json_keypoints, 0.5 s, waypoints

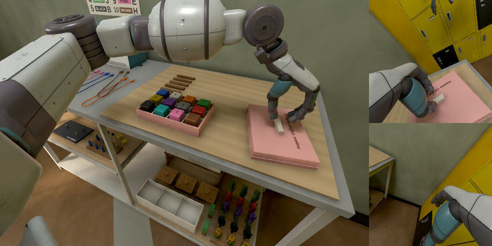R 634 -538 247, 0 0 -100, 100 0 0, 119, tips 21 -14 152, 30 130 154, 6 130 155. L 733 87 90, 2 -3 -100, -45 89 -3, 28, tips 21 -33 153, 30 -82 154, 6 -82 154. Base. Head 40 39. Camera 246 55 377, 60 50 -63, 64 -77 0
{"right": {"points": [634.5, -538.2, 366.6, 564.8, -538.2, 246.7, 703.8, -538.1, 246.5], "thumb": [21.3, -13.6, 151.9], "index": [30.0, 129.6, 153.6], "middle": [5.7, 130.3, 154.5]}, "left": {"points": [731.1, 90.6, 209.9, 722.1, 108.6, 89.1, 744.1, 65.5, 90.8], "thumb": [21.3, -33.5, 152.9], "index": [29.7, -82.4, 154.2], "middle": [6.2, -82.2, 154.3]}, "base": [0.0, 0.0, 0.000], "head": [0.699, 0.681]}

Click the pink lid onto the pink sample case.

{"right": {"points": [634.7, -538.2, 368.2, 565.2, -538.2, 248.2, 704.2, -538.1, 248.2]}, "left": {"points": [731.2, 91.0, 191.7, 722.3, 109.1, 71.0, 744.3, 65.9, 72.6], "thumb": [21.3, -34.5, 152.9], "index": [29.7, -82.5, 154.2], "middle": [6.2, -81.2, 154.3]}, "base": [-0.1, 0.0, 0.000], "head": [0.696, 0.682]}
